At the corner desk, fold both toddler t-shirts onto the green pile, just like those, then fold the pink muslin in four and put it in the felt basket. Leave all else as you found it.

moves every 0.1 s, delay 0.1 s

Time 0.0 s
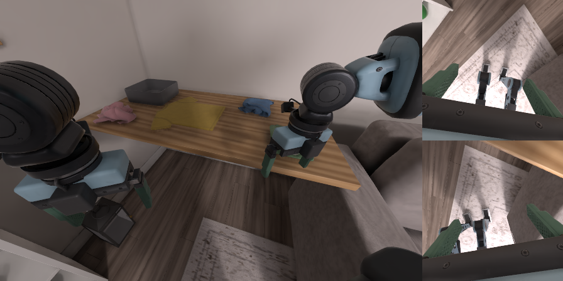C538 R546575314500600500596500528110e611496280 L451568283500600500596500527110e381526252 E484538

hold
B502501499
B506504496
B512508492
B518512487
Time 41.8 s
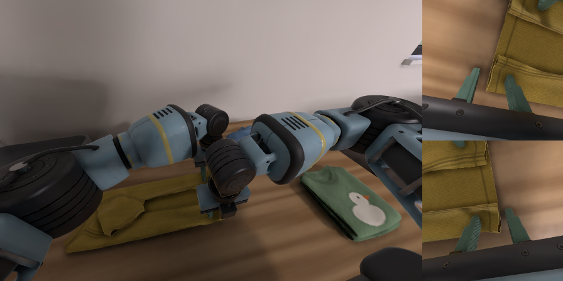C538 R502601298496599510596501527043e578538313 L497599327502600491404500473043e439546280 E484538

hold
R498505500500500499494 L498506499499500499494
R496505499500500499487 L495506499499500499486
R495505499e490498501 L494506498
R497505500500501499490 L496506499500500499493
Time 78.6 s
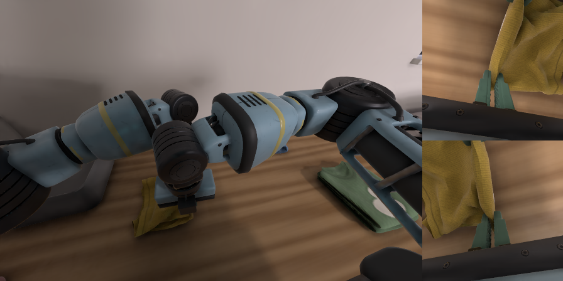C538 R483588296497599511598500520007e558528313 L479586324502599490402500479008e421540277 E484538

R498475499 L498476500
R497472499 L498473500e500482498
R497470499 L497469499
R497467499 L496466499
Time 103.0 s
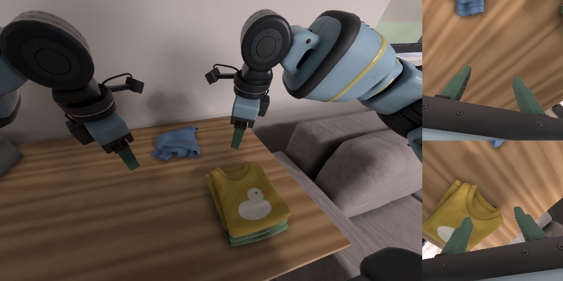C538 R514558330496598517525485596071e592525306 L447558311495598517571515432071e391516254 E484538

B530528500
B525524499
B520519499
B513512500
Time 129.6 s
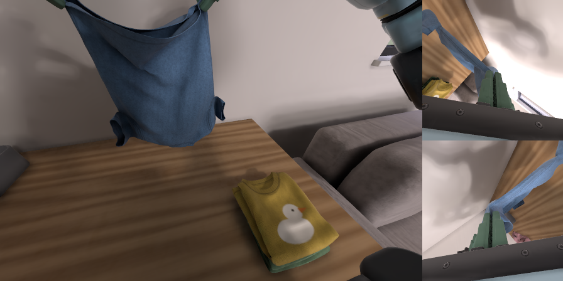C538 R491491351426562526552577464003e579509305 L435489334549562562525423558002e386506247 E484538

hold
hold
hold
R500500500
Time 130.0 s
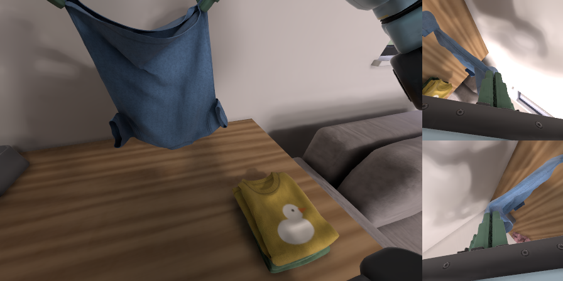C538 R491491351426562526552577464003e579509305 L435490334549562562525422558002e386506246 E484538

hold
hold
hold
hold
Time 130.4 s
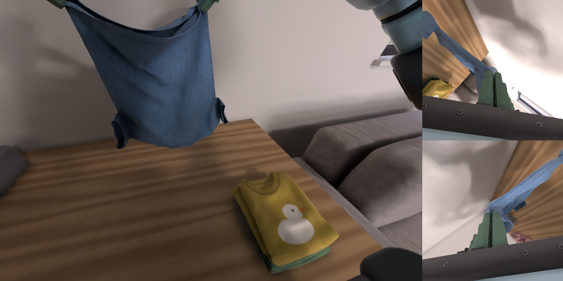C538 R491491351426562526552577464003e579509305 L435490334549562562525422558002e386506246 E484538

hold
hold
hold
hold
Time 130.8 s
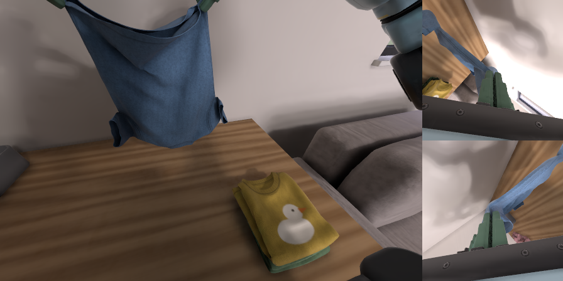C538 R491491351426562526552577464003e579509305 L435490334549562562525422558002e386506246 E484538

hold
hold
hold
hold
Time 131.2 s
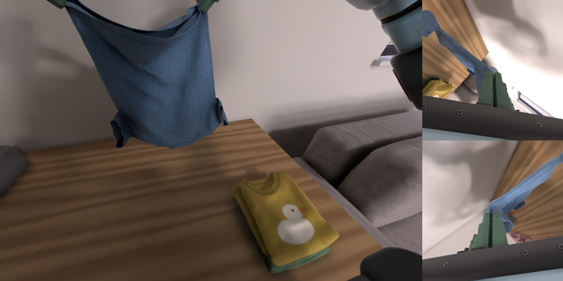C538 R491491351426562526552577464003e579509305 L435490334549562562525422558002e386506246 E484538

hold
hold
hold
hold
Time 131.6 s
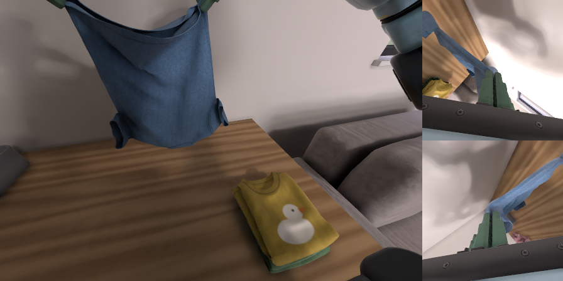C538 R491491351426562526552577464003e579509305 L435490334549562562525422558002e386506246 E484538

hold
hold
hold
hold
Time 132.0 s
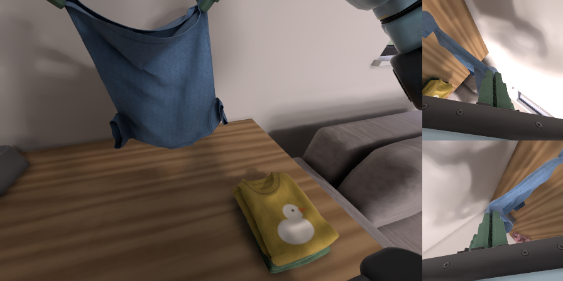C538 R491491351426562526552577464003e579509305 L435490334549562562525422558002e386506246 E484538

hold
hold
hold
hold
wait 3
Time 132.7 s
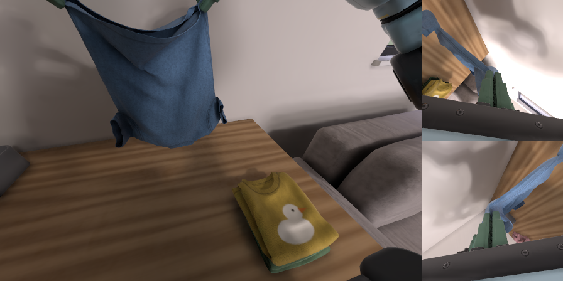C538 R491491351426562526552577464003e579509305 L435490334549562562525422558002e386506246 E484538

hold
hold
hold
hold
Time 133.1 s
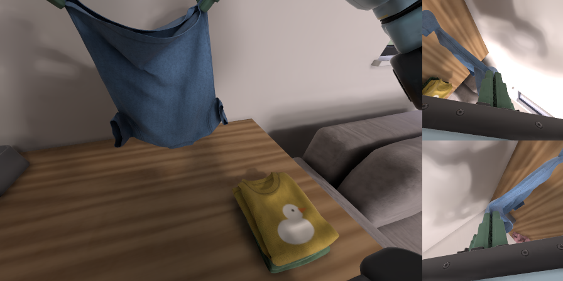C538 R491491351426562526552577464003e579509305 L435490334549562562525422558002e386506246 E484538

hold
hold
hold
hold
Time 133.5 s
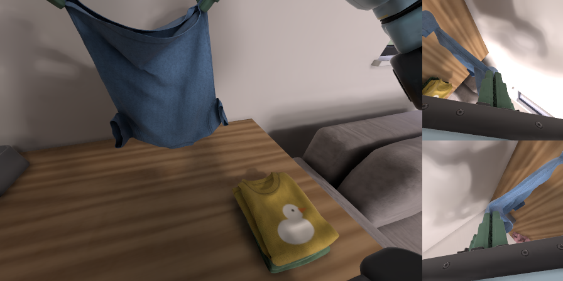C538 R491491351426562526552577464003e579509305 L435490334549562562525422558002e386506246 E484538

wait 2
R504500488496500500500 L503500488496500498500
R509501477492500499500 L507501476492500496500
R511501472491501499500 L509500471491500495500e493505495
R511501472490500499500 L508501472491500496500e494505496
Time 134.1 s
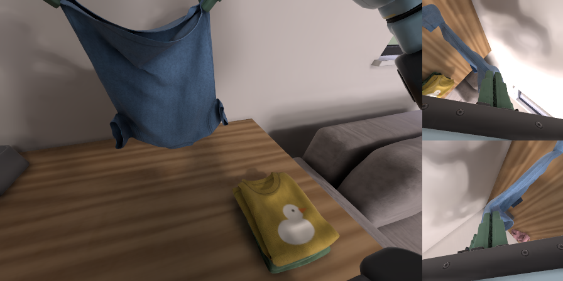C538 R492492346426564523552575460003e581509304 L436490329550564558523425562002e384506245 E484538

R510501473490500499500 L508502472491500496500
R510502473490500499500 L508501472491500495500
R510501472490500499500 L508501471491500495500
R511501472490500499500 L508501471491500495500
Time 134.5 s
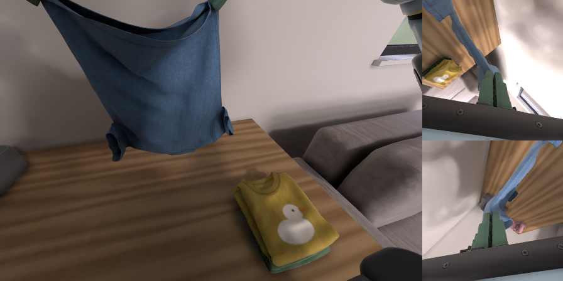C538 R497492333427568513553567448003e587510303 L440490316555568549518434573002e381508241 E484538

R510501472490500499500 L508502472491500496500e495506498
R510502472490500499500 L508502472491500496500e495508499
R510502473491500499500 L508502472491500495500e494504495
R511501473491500499500 L508501472491500495500
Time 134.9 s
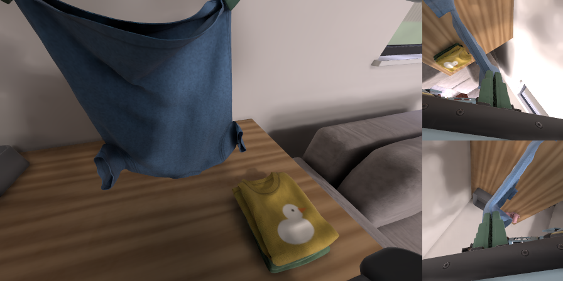C538 R502493321428570503553558438003e592511301 L443491303559570540513442581002e378510240 E484538

R511501472490500499500e512499494 L508500472491500496500
R510502473490500499500 L508501472491500496500
R510502473490500499500 L508501472491500495500
R509501474491500499500 L507501474492500495500
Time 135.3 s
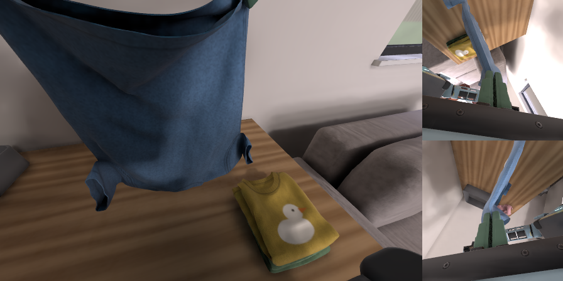C538 R506493309429570493554548431003e597511299 L447492291563571531510453588002e375510236 E484538

R506501484494499499500 L504501484495500497500
hold
L500500500
hold
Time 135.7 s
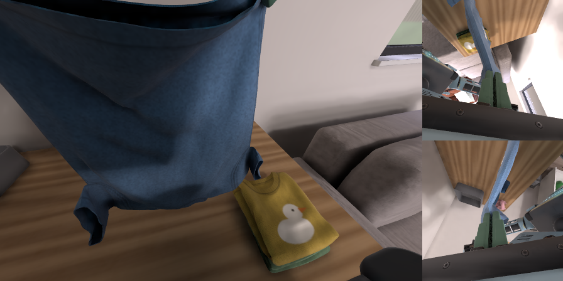C538 R509494303430570488555542428003e598511299 L448492285566570527508458590002e374511235 E484538

hold
hold
R500499499
L501499500
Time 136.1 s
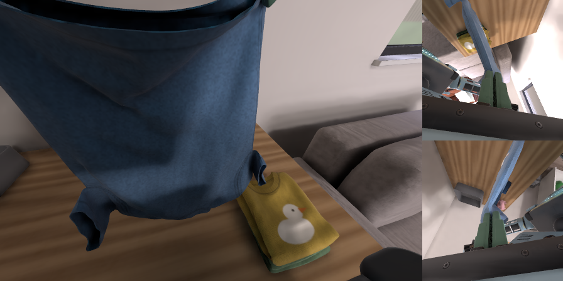C538 R508494303430570488555542428003e598511299 L448492285566570527508458590002e374511235 E484538

hold
hold
hold
hold
